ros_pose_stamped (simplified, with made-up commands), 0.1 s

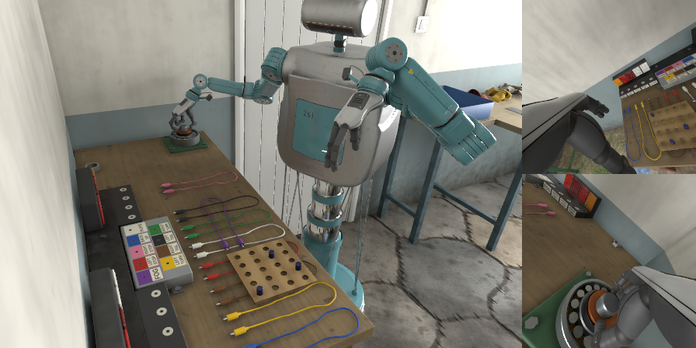R 162 -654 917, 1 6 -100, 93 -36 -1, 35, tips 15 13 111, 16 81 112, 6 45 63. L 489 265 1215, 0 0 -100, -100 0 0, 96, tips 15 12 123, 21 -106 124, 4 -106 125. Base. Camera 1197 582 1578, -69 -53 -49, -62 78 3
right_pose: {position: {x: 0.1624, y: -0.6543, z: 0.9173}, orientation: {x: -0.825, y: -0.564, z: -0.021, w: 0.023}}
right_gripper: {position: 0.0349}
right_thumb: {thumb_x: 0.0154, thumb_y: 0.0132, thumb_z: 0.1113}
right_index: {index_x: 0.0160, index_y: 0.0814, index_z: 0.1116}
right_middle: {middle_x: 0.0063, middle_y: 0.0448, middle_z: 0.0633}
left_pose: {position: {x: 0.4893, y: 0.2648, z: 1.2148}, orientation: {x: 0.707, y: -0.707, z: 0.000, w: 0.000}}
left_gripper: {position: 0.0960}
left_thumb: {thumb_x: 0.0152, thumb_y: 0.0120, thumb_z: 0.1231}
left_index: {index_x: 0.0212, index_y: -0.1057, index_z: 0.1242}
left_middle: {middle_x: 0.0041, middle_y: -0.1062, middle_z: 0.1253}
base: {forward: 0.0000, left: 0.0000, turn_left: 0.000}

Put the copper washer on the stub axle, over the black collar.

right_pose: {position: {x: 0.1624, y: -0.6543, z: 0.9228}, orientation: {x: -0.825, y: -0.564, z: -0.021, w: 0.023}}
right_gripper: {position: 0.0391}
right_thumb: {thumb_x: 0.0155, thumb_y: 0.0104, thumb_z: 0.1157}
right_index: {index_x: 0.0160, index_y: 0.0849, index_z: 0.1169}
right_middle: {middle_x: 0.0063, middle_y: 0.0443, middle_z: 0.0663}
base: {forward: 0.0001, left: 0.0002, turn_left: 0.000}
